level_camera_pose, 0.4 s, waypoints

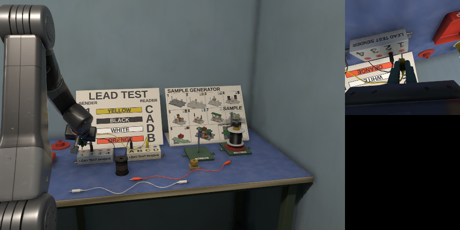R -377 431 1045, -23 68 69, -97 -16 -17, 11. Base. Camera 535, 0 29 96, 100 0 0
R406608511477568569403484483011 B500500500

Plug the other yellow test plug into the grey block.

R404609515471557576406496467000
